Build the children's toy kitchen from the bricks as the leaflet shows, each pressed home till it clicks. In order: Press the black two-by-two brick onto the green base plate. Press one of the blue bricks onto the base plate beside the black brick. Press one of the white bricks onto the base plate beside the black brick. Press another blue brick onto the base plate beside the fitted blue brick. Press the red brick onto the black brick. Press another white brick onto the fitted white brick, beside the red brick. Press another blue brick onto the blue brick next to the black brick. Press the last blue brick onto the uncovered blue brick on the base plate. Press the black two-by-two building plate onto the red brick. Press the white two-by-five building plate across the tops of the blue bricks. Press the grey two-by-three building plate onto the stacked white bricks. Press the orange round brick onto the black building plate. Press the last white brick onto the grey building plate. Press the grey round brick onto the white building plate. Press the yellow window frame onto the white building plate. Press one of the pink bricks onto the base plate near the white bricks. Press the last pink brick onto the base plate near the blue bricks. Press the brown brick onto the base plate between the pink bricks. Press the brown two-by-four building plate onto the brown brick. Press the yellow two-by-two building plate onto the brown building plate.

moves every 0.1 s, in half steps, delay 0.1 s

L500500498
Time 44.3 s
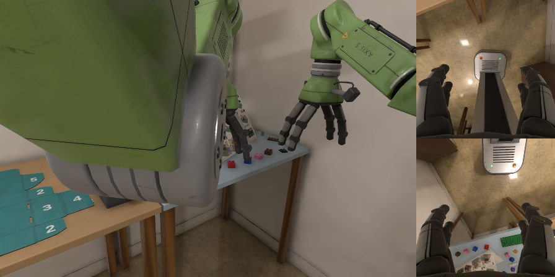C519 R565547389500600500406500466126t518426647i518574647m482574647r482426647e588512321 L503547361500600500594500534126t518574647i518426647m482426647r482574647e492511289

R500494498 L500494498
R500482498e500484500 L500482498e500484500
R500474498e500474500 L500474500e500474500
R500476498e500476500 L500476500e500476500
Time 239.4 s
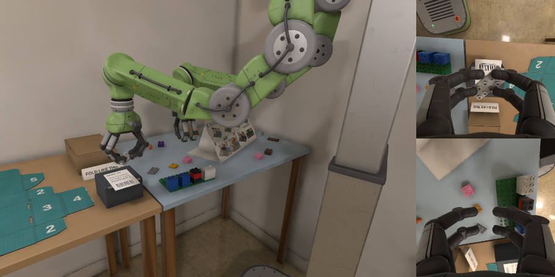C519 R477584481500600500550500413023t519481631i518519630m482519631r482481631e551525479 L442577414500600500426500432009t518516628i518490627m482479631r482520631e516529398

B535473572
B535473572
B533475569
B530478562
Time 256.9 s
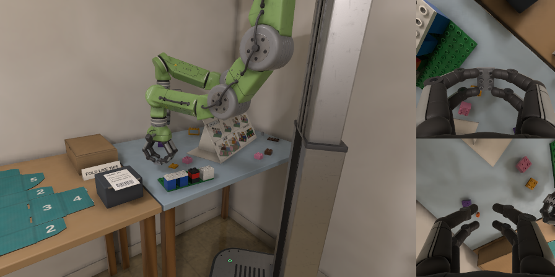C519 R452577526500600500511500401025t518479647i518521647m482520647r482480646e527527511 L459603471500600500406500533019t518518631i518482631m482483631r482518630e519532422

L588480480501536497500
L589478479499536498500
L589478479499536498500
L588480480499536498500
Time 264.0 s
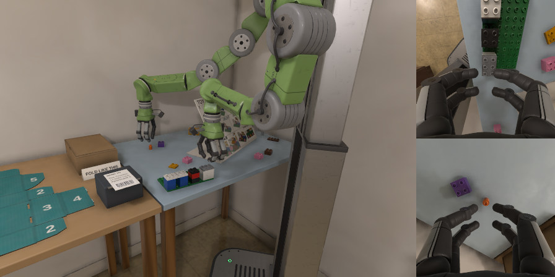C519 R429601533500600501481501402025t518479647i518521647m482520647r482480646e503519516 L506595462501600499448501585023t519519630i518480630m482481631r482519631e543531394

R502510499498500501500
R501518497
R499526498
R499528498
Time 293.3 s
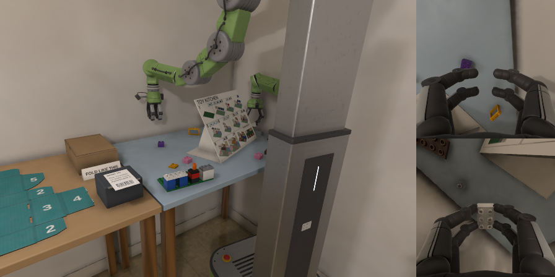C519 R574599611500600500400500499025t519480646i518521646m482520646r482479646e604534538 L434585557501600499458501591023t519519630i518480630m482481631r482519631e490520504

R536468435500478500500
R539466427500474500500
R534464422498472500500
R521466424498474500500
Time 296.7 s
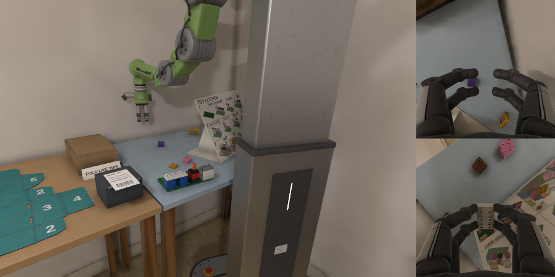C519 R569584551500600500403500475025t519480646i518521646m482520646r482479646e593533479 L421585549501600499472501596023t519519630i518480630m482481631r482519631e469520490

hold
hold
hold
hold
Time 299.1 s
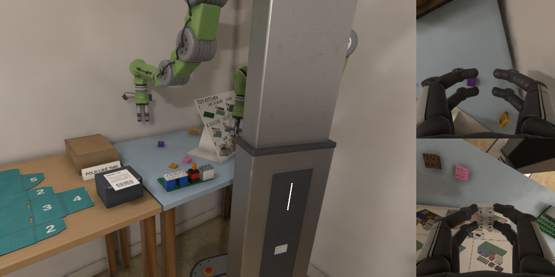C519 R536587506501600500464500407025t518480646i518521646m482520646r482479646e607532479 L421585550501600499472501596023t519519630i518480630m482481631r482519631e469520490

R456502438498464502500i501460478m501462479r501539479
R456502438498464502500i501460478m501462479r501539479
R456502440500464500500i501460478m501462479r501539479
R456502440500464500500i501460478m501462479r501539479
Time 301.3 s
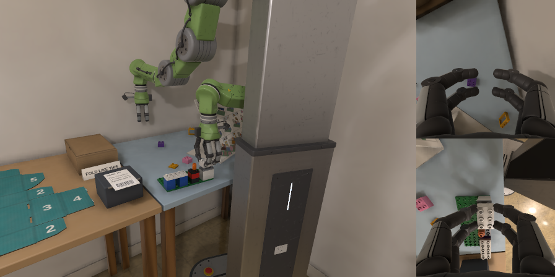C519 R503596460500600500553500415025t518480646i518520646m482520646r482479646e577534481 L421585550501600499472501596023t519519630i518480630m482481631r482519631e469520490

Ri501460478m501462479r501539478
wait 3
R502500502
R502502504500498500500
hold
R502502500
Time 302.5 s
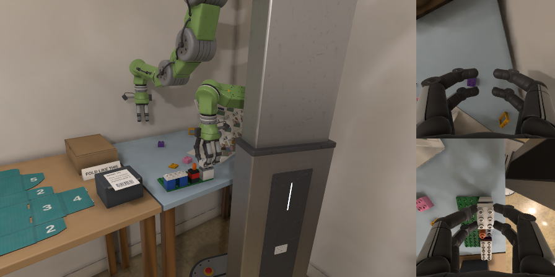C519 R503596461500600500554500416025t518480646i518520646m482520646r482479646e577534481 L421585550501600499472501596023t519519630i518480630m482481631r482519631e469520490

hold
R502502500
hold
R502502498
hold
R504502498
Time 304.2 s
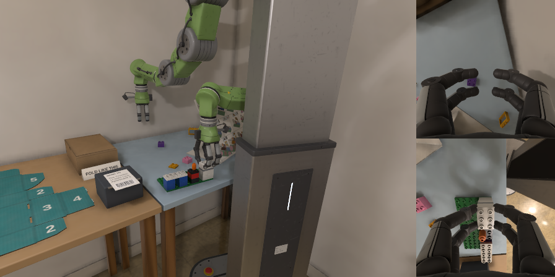C519 R502598461500600500554500416025t518480646i518521646m482520646r482480645e577534481 L422585550500600499472501596023t519519630i518480630m482481631r482519631e469520490

hold
R504512500
R502500500t500522491i500468486m500469486r500530487
R502498498t500508498i500488497m500489497r500511497
R502498498t500499500i500500501m500500501r500501500
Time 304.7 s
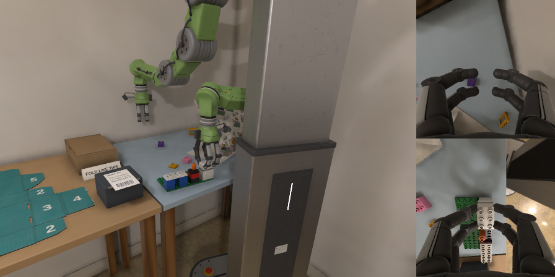C519 R502598461500600500554500416025t519480646i518521646m482520646r482479646e577534481 L421585550501600499472501596023t519519630i518480630m482481631r482519631e469520490

Ri500501500m500501500r500499500
Rt500499499i500501499m500501499
Rt500499499i500501499m500502499r500499499
Rt500498499i500502499r500499499
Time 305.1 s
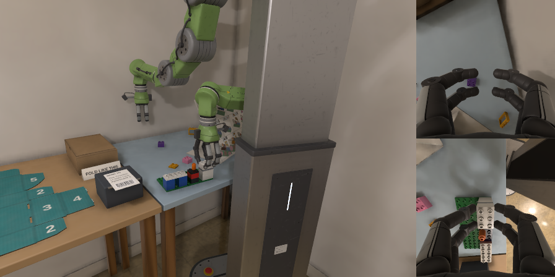C519 R502598461500600500554500416030t519477646i518523647m482522646r482477646e577534481 L421585550501600499472501596023t519519630i518480630m482481631r482519631e469520490

hold
Ri500501500
R502498500t500500501m500501500
R502490500t500500501i500501501m500502501r500499501
R502480500i500498500m500499500r500500501
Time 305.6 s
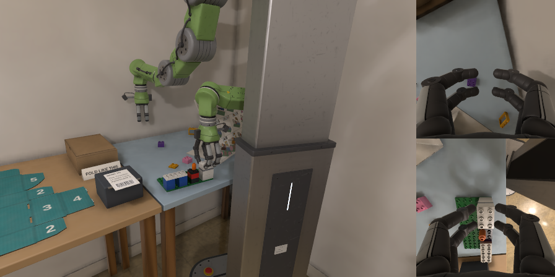C519 R502597461500600500554500416034t519475646i518525646m482524646r482476646e577534481 L421585550501600499472501596023t519519630i518480630m482481631r482519631e469520490

R504464500t500504500i500496500m500496500r500503501
R508450504500502500500t500504500m500496500
R528452526500506500500t500506499i500491498m500491498r500509498
R552464548500508500500t500500501i500499500m500499500r500501500
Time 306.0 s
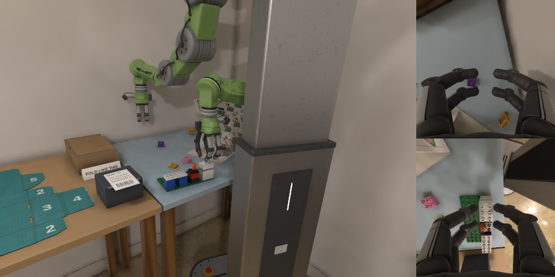C519 R505588464500600500552500415025t519480646i518521646m482520646r482479646e580533482 L421585550501600499472501596023t519519630i518480630m482481631r482519631e469520490

R572486562500512500500t500505499i500492498m500493498r500508498
R580502568500514498500t500499501i500503501m500503501r500498501
R582508570500514498500
R582510570502514500500
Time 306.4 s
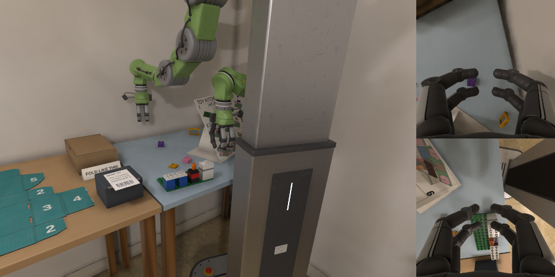C519 R520587478500600499544499410022t519481646i518519646m482519646r482481646e597533485 L421585550501600499472501596023t519519630i518480630m482481631r482519631e469520490

R582510572502514500500m500502501
R580510574502514498500
R578512576502514498500
R578512576502514498500
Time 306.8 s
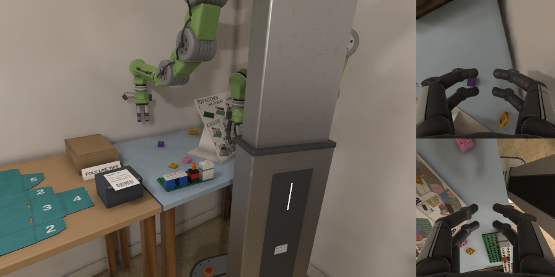C519 R537588494500600499535499406025t519480647i518521646m482521647r482480646e613531481 L421585550501600499472501596023t519519630i518480630m482481631r482519631e469520490

R576510580502514500500
R570510582502514500500
R562510588502514498500
R556510592502514498500
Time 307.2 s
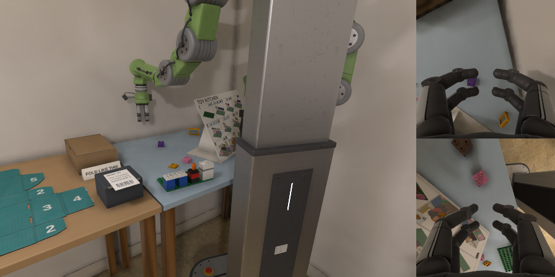C519 R551591512500600498525499403025t519480647i518521646m482521647r482480646e614529469 L421585550501600499472501596023t519519630i518480630m482481631r482519631e469520490

R552510596504514498500
R550510596504514498500
R550510598502514498500
R550510598502514500500
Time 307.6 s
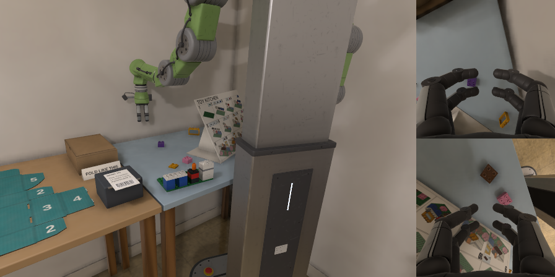C519 R562593533500600499514499401025t519480647i518521646m482521647r482480646e602531468 L421585550501600499472501596023t519519630i518480630m482481631r482519631e469520490

R550510596502514500500
R548508598502514498500
R546508598502514498500
R546508598502514498500
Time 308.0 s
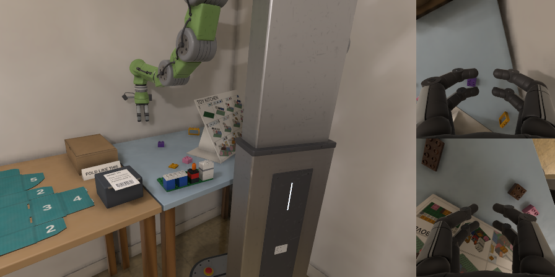C519 R571595554500600499504499400025t519480647i518521646m482521647r482480646e593533481 L421585550500600499472501596023t519519630i518480630m482481631r482519631e469520490

R552508596502514498500
R554508594502514498500
R548508596502514500500
R536508598502514500500
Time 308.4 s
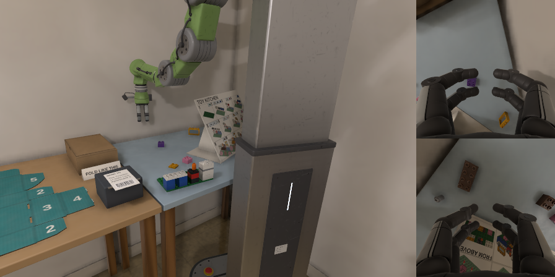C519 R581596573500600499495499400025t519480647i518521646m482521647r482480646e590533494 L421585550501600499472501596023t519519630i518480630m482481631r482519631e469520490

R516506594502512498500
R498506586502512498500
R492508572502510500500
R492510556502508500500
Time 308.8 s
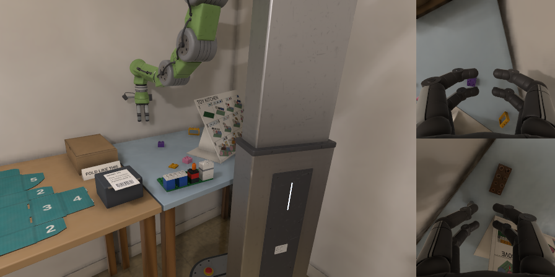C519 R583599594500600499485499401025t519480647i518521646m482521647r482480646e589529518 L421585550500600499472501596023t519519630i518480630m482481631r482519631e469520490

R496512536
R498510520502502500500
R500506508
hold
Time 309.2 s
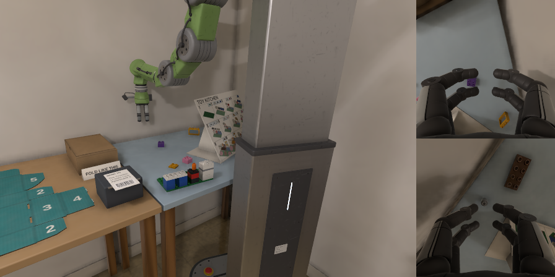C519 R582601600500600499483499402025t519480647i518521646m482521647r482480646e588526524 L421585550500600499472501596023t519519630i518480630m482481631r482519631e469520489

hold
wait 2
R500504500
R500510500
R500520500502502500500
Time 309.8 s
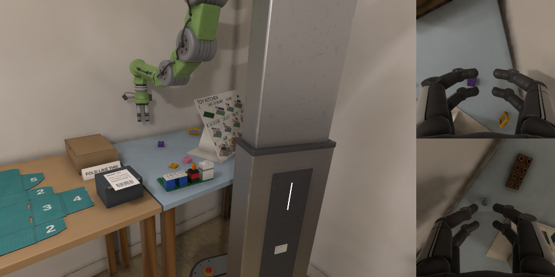C519 R582602601500600500483500401025t519480647i518521646m482521647r482480646e588526525 L421585550500600499472501596023t519519630i518480630m482481631r482519631e469520489

R500528498
R500530498
R500526498
R500518498
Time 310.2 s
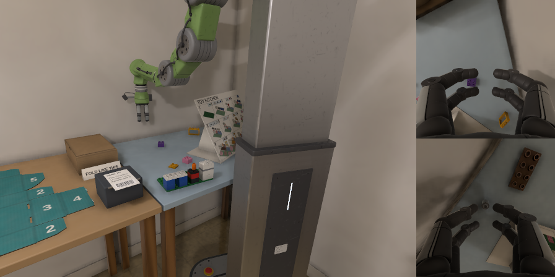C519 R582608601500600500482500402025t519480647i518521646m482521647r482480646e588527526 L421585550500600499472501596023t519519630i518480630m482481631r482519631e469520489

R500510498t500503500i500498500m500497500r500502500
R500506498t500505500i500495500m500495500r500505500
Rt500505500m500495500
Rt500505500i500495500m500495500r500505500
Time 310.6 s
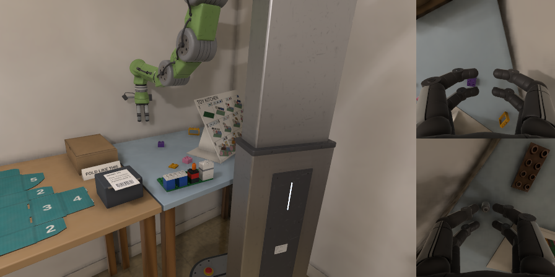C519 R581611601500600500482500402019t519483647i518518646m482518647r482482646e588527526 L421585550500600499472501596023t519519630i518480630m482481631r482519631e469520489

Rt500505500i500495500m500495500r500505500
Rt500505500i500495500m500495500r500505500
Rt500500499i500500499m500495500r500505500
R502500498t500500499i500500499m500495500r500505500
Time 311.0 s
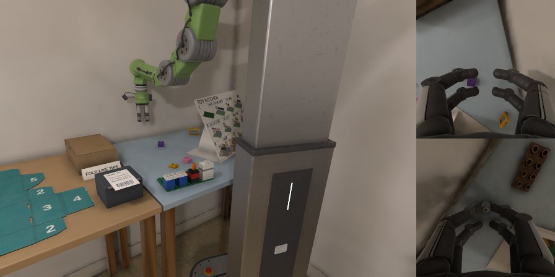C519 R581610601500600500482500402013t519487647i518515647m482513647r482488647e588527526 L421585550500600499472501596023t519519630i518480630m482481631r482519631e469520489

Rm500495500r500505500
Rm500494500r500505500
Rm500497500r500503500
Rt500508497i500489496m500490495r500510495
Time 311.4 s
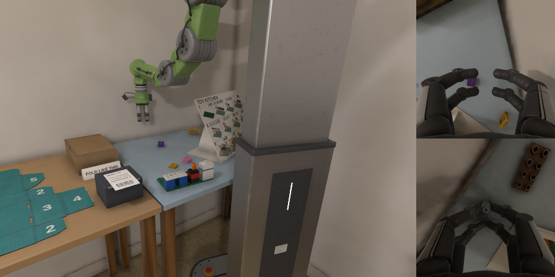C519 R581611601500600500482500402014t519486647i518516646m482507647r482493647e588527526 L421585550500600499472501596023t519519630i518480630m482481631r482519631e469520489

Rt500515493i500479490m500480488r500520488
R500494498t500520490i500472486m500473483r500527483
R500486498r500525484
R500476498
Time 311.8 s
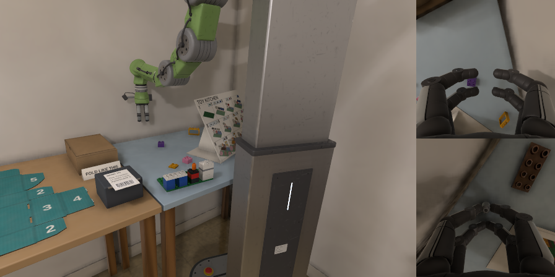C519 R581610601500600500482500402010t519488646i518514645m482505646r482495645e588527526 L421585550500600499472501596023t519519630i518480630m482481631r482519631e469520489

R502470498r500525485
R500466498
R500468498
R500476500
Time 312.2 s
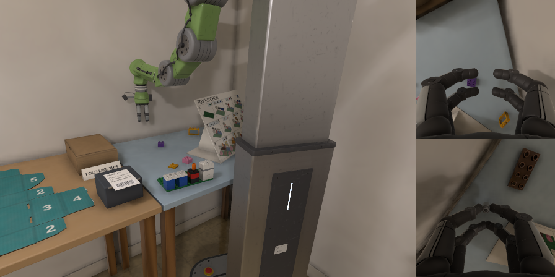C519 R581604601500600501482501402009t519488646i518514645m482505646r482495645e588527524 L421585550500600499472501596023t519519630i518480630m482481631r482519631e469520489

R502486498
R502492498
hold
hold
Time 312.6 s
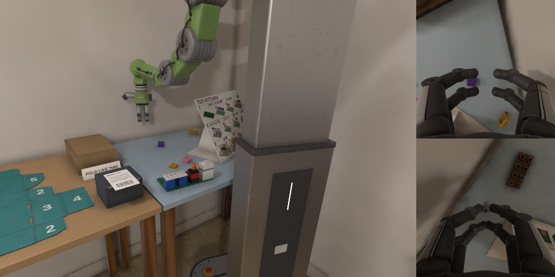C519 R581601601500600500482500402009t519488646i518514645m482505646r482495645e588527524 L421585550500600499472501596023t519519630i518480630m482481631r482519631e469520489

R504496492500502502500
R508492482500504502500
R514486464500510500500
R516480448500514500500
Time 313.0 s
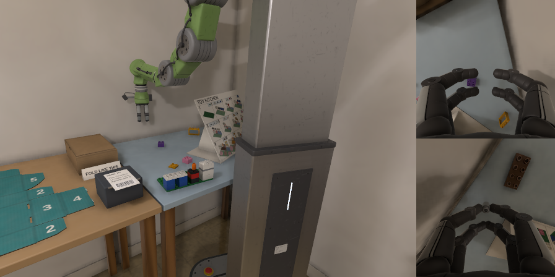C519 R583600598500600500480500402009t519488646i518514645m482505646r482495645e589528520 L421585550501600499472501596023t519519630i518480630m482481631r482519631e469520489

R510474428500520500500
R498468414498524500500
R476466408498526500500
R458466410498526500500
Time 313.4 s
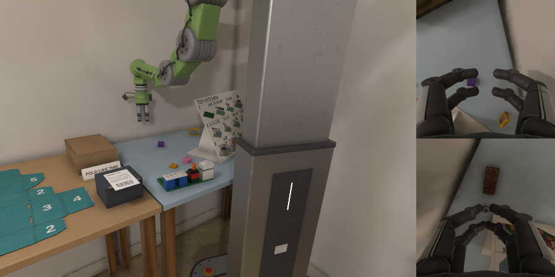C519 R584594582500600501464501407009t519488646i518514645m482505646r482495645e590532502 L421585550501600499472501596023t519519630i518480630m482481631r482519631e469520490

R448468420498524500500
R446470434498522500500
R452474446498520500500
R460480456498516500500
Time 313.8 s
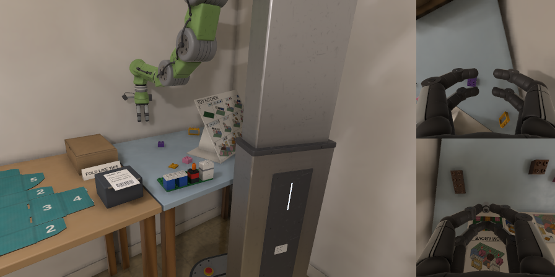C519 R574588568500600501450501413009t519488646i518514645m482505646r482495645e590533492 L421585549501600499472501596023t519519630i518480630m482481631r482519631e469520490

R472486470498510500500
R482492480498506500500
R490496490498504502500
hold
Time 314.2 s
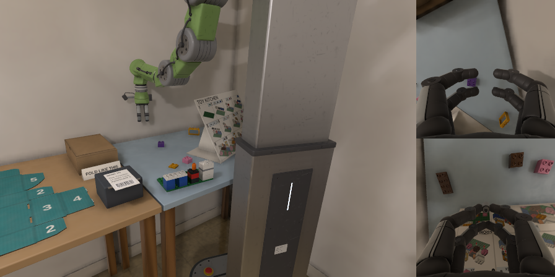C519 R567585561501600500442500418009t519488646i518514645m482505646r482495645e591533488 L421585550501600499472501596023t519519630i518480630m482481631r482519631e469520490

R500500498
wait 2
R502498498
B500500501
B496500506
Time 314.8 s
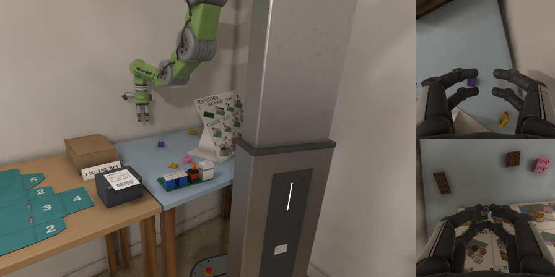C519 R567585560500600500442500418009t519488646i518514645m482505646r482495645e590533488 L421585550501600499472501596023t519519630i518480630m482481631r482519631e469520490

B489500517
B482500529
B475499541
B468499551
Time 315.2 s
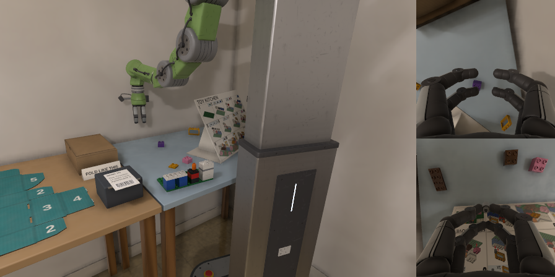C519 R562585557500600499447499415009t519488646i518514645m482505646r482495645e590533484 L417586537501600499466501594023t519519630i518480630m482481631r482519631e469520476

B462498560
B458498566
B455497572
B453497576
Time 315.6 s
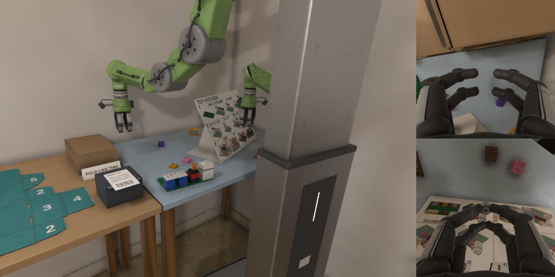C519 R550584543500600500462500408009t519488646i518514645m482505646r482495645e590533477 L411585500501600499451501587023t519519630i518480630m482481631r482519631e471520452

B452496577
B453497576
B454497574
B457497570
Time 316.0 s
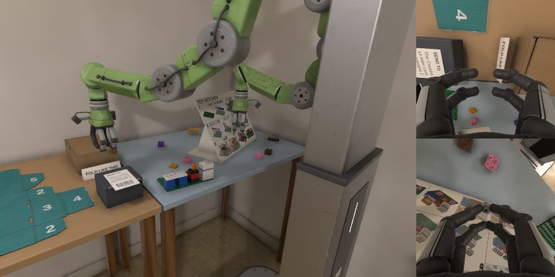C519 R536584519500600500487500401009t519488646i518514645m482505646r482495645e591533464 L412585442501600500431501572023t519519630i518480630m482481631r482519631e485520407

B461497564
B466498555
B471499546
B478500535
